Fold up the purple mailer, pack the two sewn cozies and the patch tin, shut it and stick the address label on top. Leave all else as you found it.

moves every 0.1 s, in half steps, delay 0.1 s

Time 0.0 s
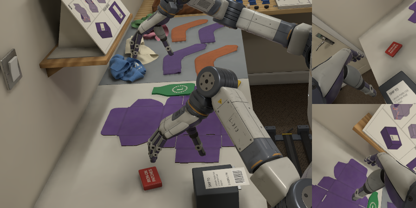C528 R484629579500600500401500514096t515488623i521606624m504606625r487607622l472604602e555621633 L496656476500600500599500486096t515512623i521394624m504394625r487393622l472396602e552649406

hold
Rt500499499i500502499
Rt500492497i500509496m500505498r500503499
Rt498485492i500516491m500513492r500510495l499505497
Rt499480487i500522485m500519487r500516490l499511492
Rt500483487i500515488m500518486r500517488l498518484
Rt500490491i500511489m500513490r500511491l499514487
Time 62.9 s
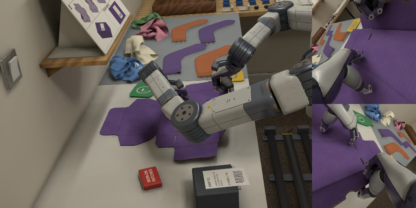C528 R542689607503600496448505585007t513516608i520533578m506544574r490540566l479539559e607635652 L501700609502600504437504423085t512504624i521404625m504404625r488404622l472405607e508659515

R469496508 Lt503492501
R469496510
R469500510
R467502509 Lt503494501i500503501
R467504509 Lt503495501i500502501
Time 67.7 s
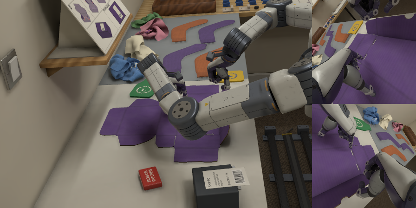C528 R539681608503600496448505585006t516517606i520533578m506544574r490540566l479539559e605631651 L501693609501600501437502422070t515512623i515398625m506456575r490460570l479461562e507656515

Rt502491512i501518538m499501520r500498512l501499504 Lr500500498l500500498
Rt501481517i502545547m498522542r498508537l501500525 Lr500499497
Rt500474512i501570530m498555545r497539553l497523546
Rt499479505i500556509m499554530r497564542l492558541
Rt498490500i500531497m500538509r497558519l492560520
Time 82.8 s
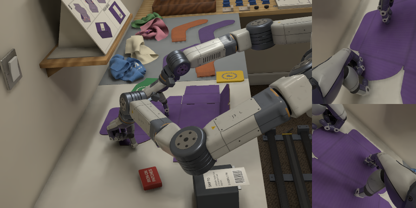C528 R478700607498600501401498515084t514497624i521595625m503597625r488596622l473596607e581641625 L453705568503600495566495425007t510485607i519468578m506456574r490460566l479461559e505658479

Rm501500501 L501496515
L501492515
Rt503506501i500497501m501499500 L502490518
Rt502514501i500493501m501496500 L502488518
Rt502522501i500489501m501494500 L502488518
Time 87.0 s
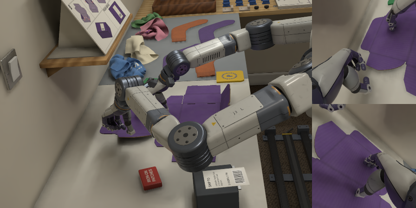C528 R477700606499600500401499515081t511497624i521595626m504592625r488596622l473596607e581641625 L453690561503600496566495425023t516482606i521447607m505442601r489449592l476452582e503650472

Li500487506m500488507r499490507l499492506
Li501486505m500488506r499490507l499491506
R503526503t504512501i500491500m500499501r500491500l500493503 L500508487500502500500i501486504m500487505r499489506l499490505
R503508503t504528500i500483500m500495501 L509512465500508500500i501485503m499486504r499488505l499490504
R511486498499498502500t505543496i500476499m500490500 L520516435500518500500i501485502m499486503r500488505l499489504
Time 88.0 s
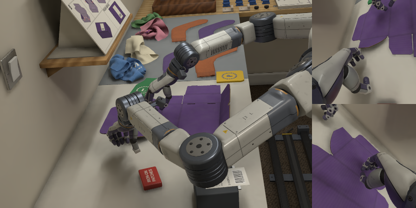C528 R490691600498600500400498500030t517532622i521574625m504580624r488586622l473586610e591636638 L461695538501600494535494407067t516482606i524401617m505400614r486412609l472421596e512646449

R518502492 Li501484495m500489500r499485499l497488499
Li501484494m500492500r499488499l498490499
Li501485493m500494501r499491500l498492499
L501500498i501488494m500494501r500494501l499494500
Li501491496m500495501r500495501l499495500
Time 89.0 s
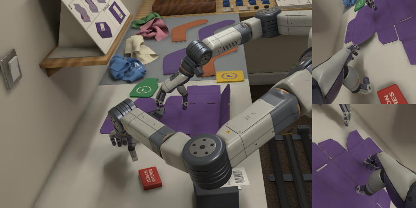C528 R500691595498600500401498489062t515509624i521586625m504585625r488586622l473586610e596636644 L460697534501600494518494402096t516482606i526366604m505374615r485385610l467397595e512646449

R610496445500466500500e551494541 L488522470498542499500i500496498m500494499r499495500
R594498454501470498500e540492530 L488520474498536499500i500496497m500494499r499495499l499495499
R561500469501480498500 L491514484500524500500i501496497m500495499r500495499l499496499
R529500485 Li501496496m500495499r500495499l499496499
Li501496497m500495498r500495499l499496498
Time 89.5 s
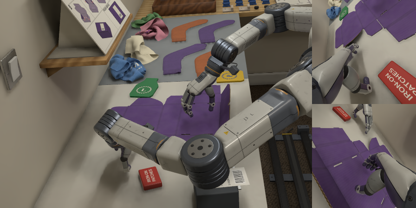C528 R522690585498600500406498467062t515509624i521586625m504585625r488586622l473586610e605635651 L457701529499600494489494401096t516482606i526359599m504366613r484377609l466390593e510648452

Li500498498m500495498r500495499l499496498
R498500499498500499500 Lm500495498r500495499l499496498
Lm500495498r500495498l499496498
Lm500495498r499495498l499496498
Lm500495497r499495497l499496497
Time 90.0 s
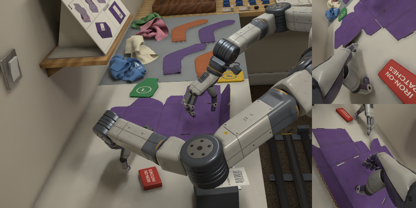C528 R522690584498600499406498467062t515509624i521586625m504585625r488586622l473586610e605635651 L457701529499600494489494401096t516482606i527357597m504358610r484369607l464384591e510648452

L501500498m500495496r499495497l499496497
L503498499m500495496r500495497l499496496
L505496498m500496497r500496497l499497497
Lm500496497r500496497
Lm500497497r500496497
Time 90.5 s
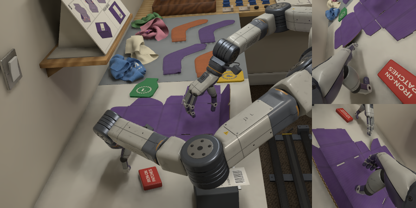C528 R522690584498600499406498467062t515509624i521586625m504585625r488586622l473586610e605636651 L458701528499600493489493401096t516482606i527357597m504350605r483361602l462377585e511648452

hold
Lr499497497
hold
R502510501
R502536501
R500554500 Lr500499500
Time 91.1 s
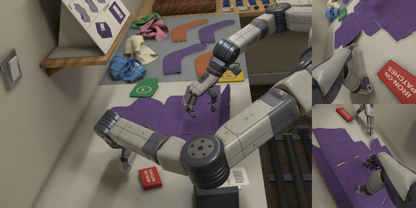C528 R522693584498600499406498467062t515509624i521586625m504585625r488586622l473586610e605637650 L458701528499600494489493401096t516482606i527357597m504347602r482356597l462377585e511648452

R500554500
R500544500 L500502504
R500538500 L504506517
R502534501 L508512531
R504536501 L507516539
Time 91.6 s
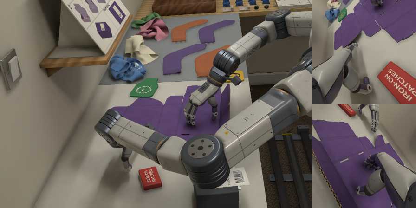C528 R522700584499600500406498466064t513507624i521586625m504585625r488586622l473586610e605642649 L459701531499600494489494401096t516482606i527357597m504347602r482355597l462377585e510649453

R502534505500500500500t502502501 L505514543
R504534506 L506508545
Rt503503501m500501501 L508504548
L507502550m500499500
Rt504503501i501500501 L508502552m499499500
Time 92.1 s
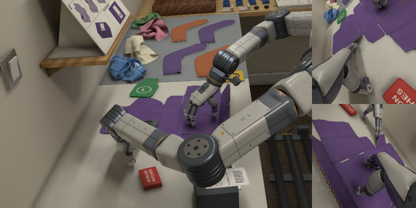C528 R522700584499600500406499466064t513507624i521586625m504585625r488586622l473586610e604641649 L461703542499600494489494401096t516482606i527357597m505348603r482355597l462377585e508652460

Rt504504501 L514502554
Ri501499501 L520500555m499498498
Rm500501501 L525496552m500497496
Rt504504501 L531492548i500498498m501495493
Rt504506501 L536484539500502500500i501496496m503495493
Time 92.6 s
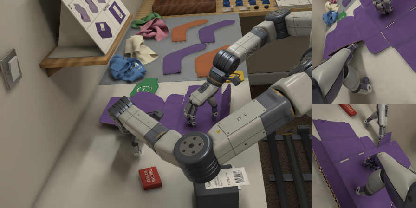C528 R522700584499600500406499466064t515505624i521584626m504585625r488586622l473586610e605642649 L466703552499600493490493401096t516482606i526359599m503347604r482355597l462377585e507654465

Ri501501500 L541478526i503494493m504495493
Rt501509501i501503500 L546472515501504498500i507490487m504495493e499484485
Rt500511501 L547468505501506498500i511494492m503495493
Rt499512501i501505500m500503501 L547466501i513496494m499495493
Rt499513501m500504501 L549468499i513496494m497498497
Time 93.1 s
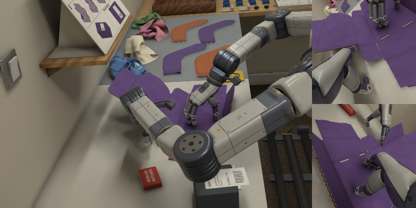C528 R522700584499600500406499467065t517503625i521583626m504584625r488586622l473586610e605642649 L476697555499600493489492401096t516482606i524359601m508344599r482355597l462377585e507652464

Rt499514501i501505500 L550472498501506498500i513496494m497500500
Rt499515500 L553480496i513496494
Rt499515500m500504501 L553488494i510496494
Rt499516499 L544492495i503496494m500499499
Rm501504501 L527496497500504500500i495495493
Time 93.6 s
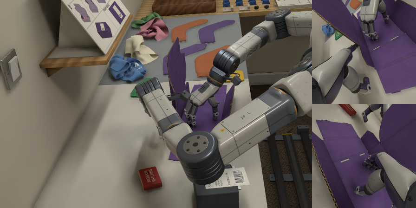C528 R522700584499600500406499467067t516504625i521587626m503585625r488586622l473587610e605642649 L489690554499600493488493401096t516482606i534357597m505345600r482355597l462377585e508649457

Rt498517499 Li489495493
Li488496493m500501500
Rt498518499i500499499 Li489500498m500501501
Rl499503499 Li496503504m500502502
Rt497519499 Li506505508
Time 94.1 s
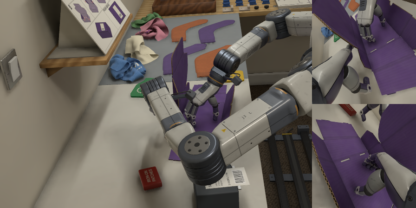C528 R522700584499600500406499467067t516505624i521587625m503586625r488586622l473587610e605642649 L491690553499600493487493401096t516482606i517354592m504345600r482355597l462377585e509649456

Rt497520499i500499500m502502501 L493502502i512505507
Rt497520499 L477510504i512505507
Rt497521499m502502502 L456518509i512505506
L443526510i512505505
Rt497521499m502501502 L440530512498500499500i509502501
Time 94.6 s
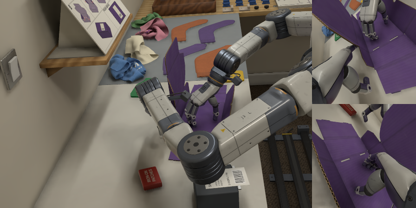C528 R522700584499600500406499467065t516506624i521586625m504586625r488586622l472587610e605642649 L485692555499600494487494401096t516482606i531360601m505346602r482355597l462377585e508650459

Rt497522499i500500501 L441536510i504497496
L445542511i494494494
L449546511i488494493
Rm501501501 L452546510500502500500i488495493
Rt497520498 L465534508i490495493
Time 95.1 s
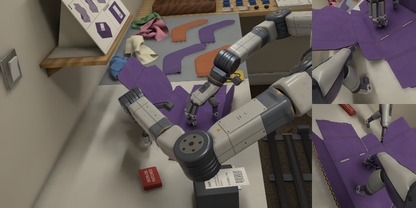C528 R522700584499600500406499467063t515509624i521586626m504586626r488586622l472588610e605642649 L473701557500600493486493401096t516482606i525356596m505346602r482355597l462377585e506654467

Li500496495
Rm501500501 Li505497496
L494504500i508501501
R497536501 Li509502502
Rt498519498i499499499 L494504500500500500500i508503502
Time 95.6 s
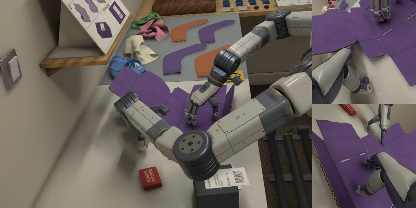C528 R522700584499600500406499467063t515509624i521586626m504587625r488586622l472588610e605642649 L471702557499600493486493401096t516482606i529353593m505346602r482355597l462377585e506655468

R497528501t497509501i499509500m502510501r500509500l500508497 L495504502i502505505
R497510501t497506501i500511499m502513500r500510500 Li495507507
R498490516497502501500t497504501i500509500m502515500l500508497 Li490506508
R502470552499508502500t498501501m501512500e531476525 Li494500501
R507456588499518502500t500493500m499502500e549466535 Li499497497
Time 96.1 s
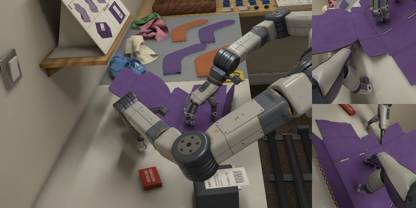C528 R522698588499600500405499469071t512512626i521596625m506601626r488596622l472596606e607640651 L470703557499600493486493401096t516482606i525360601m505346602r482355597l462377585e506655468

R513460612499524502500t502488499m498496500r500501500e561470538
R514474623499528502500t503488499e566478535
R511484628500528500500m499496500 Li501499499
R509490629500528500500 Li501498499
R508496631500530500500 Li501499499
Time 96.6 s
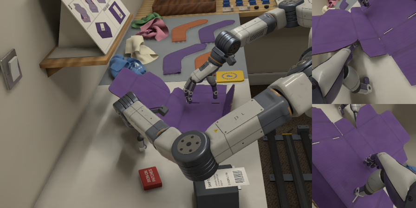C528 R525691614499600500401499489082t515499625i521596625m504596626r488596622l472597606e620635658 L470703557499600493486493401096t516482606i527357597m505346602r482355597l462377585e506655468

R509504629500530500500
R508512631500530500500e536496512 Li500501501
R505516622502526501500
R505516600502522501500
R504512570500514500500
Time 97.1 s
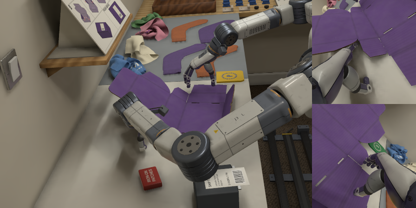C528 R527693648498600500401498515083t515498625i521596625m504596626r488597622l472597606e632634662 L470703557499600493486493401096t516482606i527357597m505346602r482355597l462377585e506655468

R502506535
hold
hold
hold
R523518500500508500500
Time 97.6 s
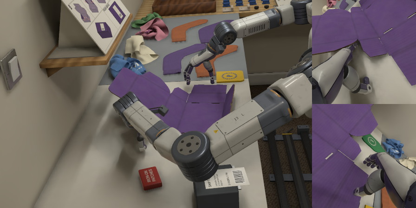C528 R527694652498600500401498517083t515498625i521596625m504596626r488597622l472597606e633635663 L470703557499600493486493401096t516482606i527357597m505346602r482355597l462377585e506655468

R542532501500516500500
R540540502
R517536500500506500500
R503536499
R501538498 L502500501
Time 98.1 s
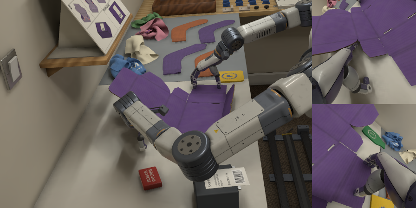C528 R533700653498600500403498525084t514496624i521596625m504595625r488597622l472597606e637638663 L470702557499600493486493401096t516482606i527357597m505346602r482355597l462377585e506655468

R503540499 L513486511500506500500
Rt502502500 L525468524500512500500e493486508
R506540500t503503500m501502500 L532456527502516501500
L535450522505518498500i499500499
Rt504505501m502503501 L536450513510522495500
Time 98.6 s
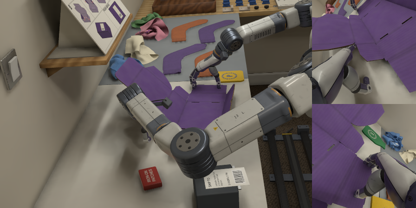C528 R532700653498600500403498525085t513495623i521596625m503595624r488597622l472597606e637638663 L477694561498600495477495403096t516482606i526357598m505346602r482355598l462377585e505653469

Rt504505501m502503501 L536452513517526494500i500499498
L539464521520528493500i502498497
Rt505506501 L541476533521526491500i504497497
Rm501503502 L542484542517522489500i506500501
Rt505506502 L542490548514518490500i507503504
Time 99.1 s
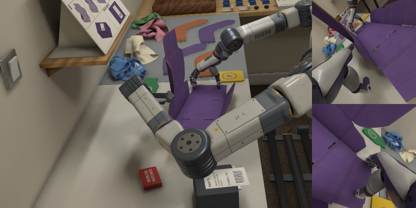C528 R532700653499600500403499525085t513496624i521596625m504595624r488597622l472597606e637638663 L486686565504599510459510410096t516482606i525356596m505346602r482355597l462377585e505653469

Rt505507502 L543496550512516492500i509503504
Rt506507502 L545500551511514493500i510501500
L546506549510510495500i508497496
Rt506508501m500504501 L546510547508506497500i503494492
L544516547506504496500i495494492e502514522
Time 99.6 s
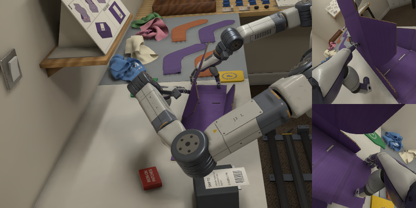C528 R533700653498600501403498525085t514496624i521596625m505595625r488597622l472597606e637638663 L499685578511597520450523416096t516482606i533357597m505346602r482355597l462377585e506659476

Rt506508501 L544516547506504496500i489495493
Rt507508502 L546518537505504498500i488497495
Rt507509502 L551522523503502497500i488502500
Rm499504501 L555524508503502497500i495506507
L554524499i505507509
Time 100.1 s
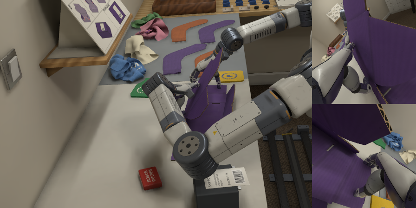C528 R533700653498600501403498524084t514496624i521596625m505596625r488597622l472597606e637638663 L510688585515596523449528418096t516482606i517354591m504346602r482355597l462377585e507662479

Rt507509501 L533518497i509504507
Rt508510501 Li508501502
Li504498499
hold
Rt509510502
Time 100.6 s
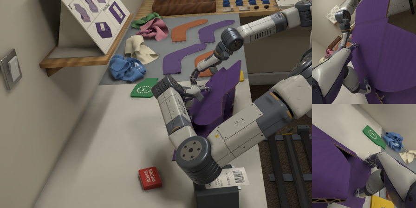C528 R533700652498600501403498524084t514497624i521596625m505596625r488597622l472597606e637638663 L516690584515596524448528419096t514482606i527356597m504346602r482355597l462377585e508664476

Rm498504501
Rt509511502 L503508503498498499500i500500499
L511510500498496499500
Rt510511501 L516516497496494500500i500500499
L515526499492496503500
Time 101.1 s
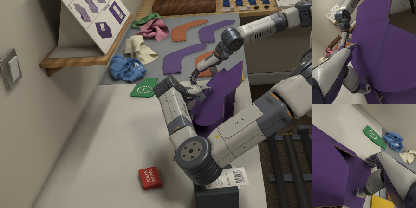C528 R533700652498600501403498524085t513497624i521596625m505596625r488597622l472597606e637638663 L517690583514596524449528418096t514482606i527357597m505346602r482355597l462377585e508664476

Rt511511501 L513534500487498506500
L510542502485500507500
Rt512511502 L509542504488500504500
Rm497502501 L509540505
Rt513511502m497501501
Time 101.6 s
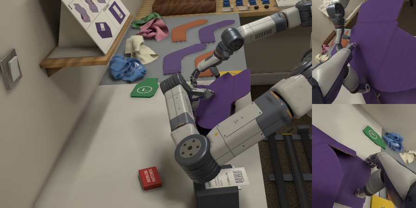C528 R533700652498600501403498523084t513498624i521596625m504598625r488597622l472597606e637638663 L519693582508598516449518416096t512479605i527357596m505346602r482355597l462377585e508663477

hold
Rt509508501i500499500m499501500
Rt504509501i500496500m500499500 L504532506499500497500
Rt503514501i500493501m500497500 L504532506
Rt502518501i500492501m500495500
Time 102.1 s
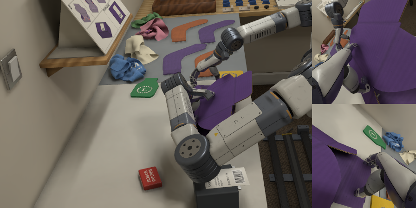C528 R533700652499600501403499524083t513497624i521592626m504598625r488597622l472597606e637638663 L519693582507599515449517416096t513479605i527357596m505346602r482355597l462377585e508663477

Rt503514502i500497501
Rt503509501i500499500m500497500 L504530506499500497500
Rt503507501i501500500 L507534505496500499500
Rt503506501i500501500m500500501 L507536505494500500500
Rt503505501i500502500m500499501
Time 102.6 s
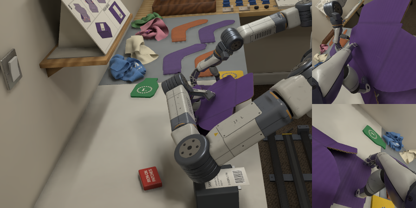C528 R533700652498600500403498525082t512497624i521592626m504596625r488597622l472597606e637638663 L520694582506599513449515415096t512479605i527357596m505346602r482355597l462377585e507663477

Rt503504501
L504532506
Rt503503501i500502500m500500501
L504530506
hold
